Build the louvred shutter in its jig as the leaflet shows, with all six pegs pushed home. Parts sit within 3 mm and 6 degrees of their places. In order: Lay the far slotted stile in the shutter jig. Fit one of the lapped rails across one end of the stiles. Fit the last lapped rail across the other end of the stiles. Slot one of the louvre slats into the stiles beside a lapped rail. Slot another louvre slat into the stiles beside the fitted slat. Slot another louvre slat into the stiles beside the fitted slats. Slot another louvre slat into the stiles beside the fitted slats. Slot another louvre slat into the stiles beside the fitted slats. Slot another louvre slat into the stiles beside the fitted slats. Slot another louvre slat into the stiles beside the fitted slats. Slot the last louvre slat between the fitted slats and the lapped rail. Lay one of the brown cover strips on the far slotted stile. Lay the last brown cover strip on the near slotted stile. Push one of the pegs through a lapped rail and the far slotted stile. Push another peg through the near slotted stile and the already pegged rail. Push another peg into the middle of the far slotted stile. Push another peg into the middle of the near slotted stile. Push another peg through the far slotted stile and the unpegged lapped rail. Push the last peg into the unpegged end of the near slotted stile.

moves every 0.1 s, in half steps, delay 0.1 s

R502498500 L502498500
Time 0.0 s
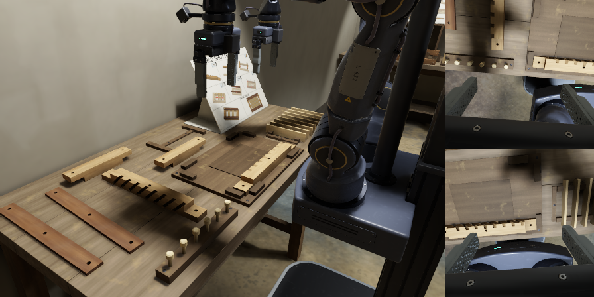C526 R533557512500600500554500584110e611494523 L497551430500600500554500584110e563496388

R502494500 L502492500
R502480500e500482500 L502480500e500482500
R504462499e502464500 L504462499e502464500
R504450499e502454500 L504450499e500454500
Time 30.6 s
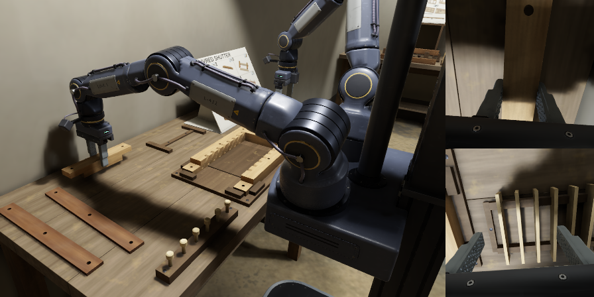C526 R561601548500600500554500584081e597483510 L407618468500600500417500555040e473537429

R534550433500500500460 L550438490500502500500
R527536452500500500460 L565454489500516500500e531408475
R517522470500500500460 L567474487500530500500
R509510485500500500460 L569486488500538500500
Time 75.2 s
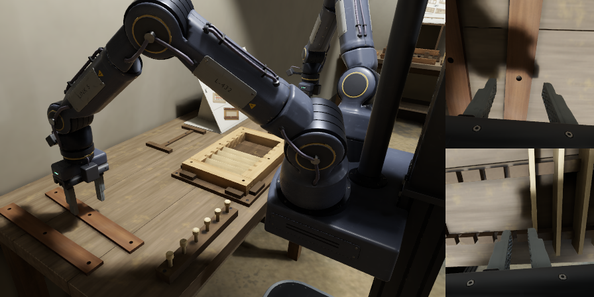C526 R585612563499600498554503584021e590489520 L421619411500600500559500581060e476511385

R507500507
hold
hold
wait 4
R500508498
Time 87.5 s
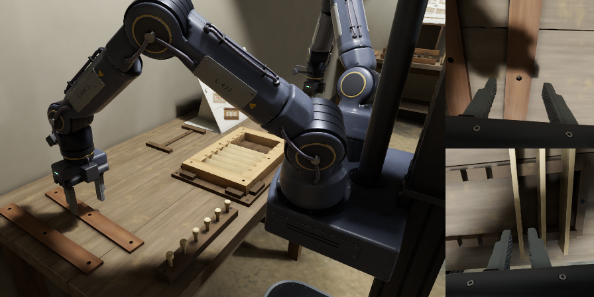C526 R591614573500600500554500584021e586494527 L421619411500600500559500581060e476511385

R500540498
R502528498
R502512498
hold
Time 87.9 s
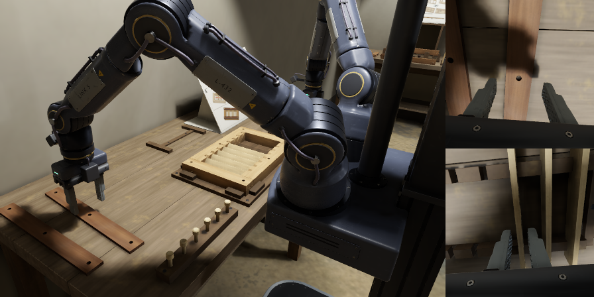C526 R591622573500600500554500584021e585498531 L421619411500600500559500581060e476511385

hold
R500498500502500500479
hold
hold
hold
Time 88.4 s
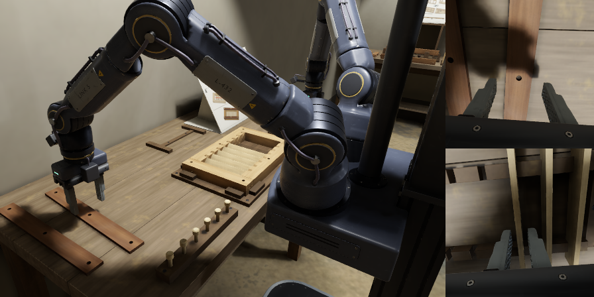C526 R591622573500600501554500584012e585497530 L421619411500600500559500581060e476511385

hold
hold
R502498498
R502488498
R502476498
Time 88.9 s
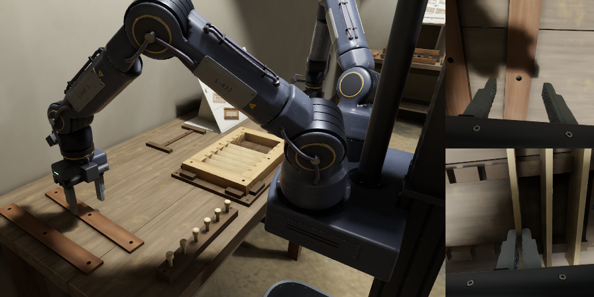C526 R591622573500600500554500584006e585497530 L421619411500600500559500581060e476511385

R500460498
R499448494
R484440475495500503500
R466444452491500507500
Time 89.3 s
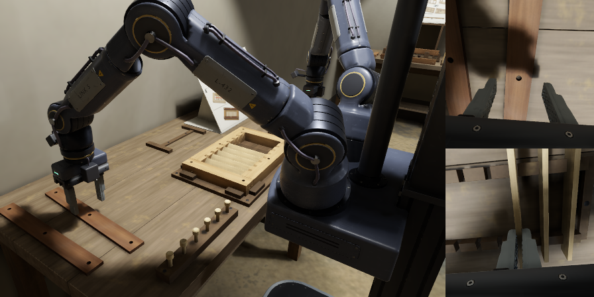C526 R591613572500600501554500584006e588491523 L421619411500600500559500581060e476511385

R447464428482500509500
R436484412475500514500
R431496405473500518500
R430500401471500517500e499496492
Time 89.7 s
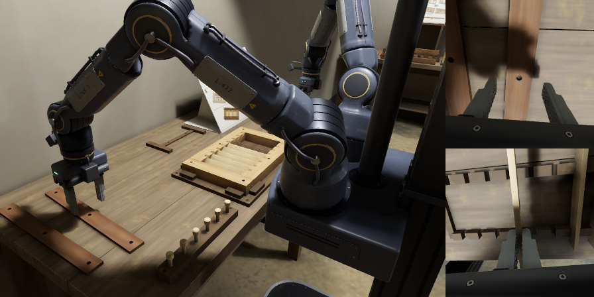C526 R579607557492599487554515583006e591487516 L421620411500600500559500581060e476511385

R431500403471498517500e492498499
R429500403470498519500e491502503
R431498405472500520500e491502505
R429498403470502519500
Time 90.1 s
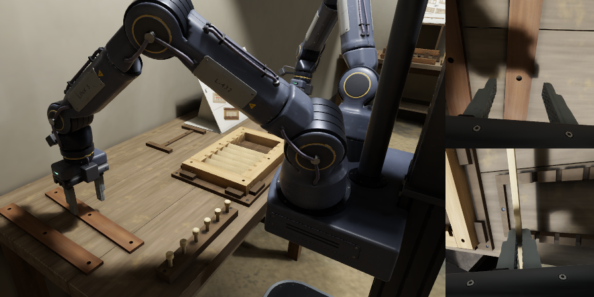C526 R564607537480593468550538578006e590487516 L421620411500600500559500581060e476511385

R429498403470500519500
R433498405473500518500
R433498405473500518500
R433500407473500518500
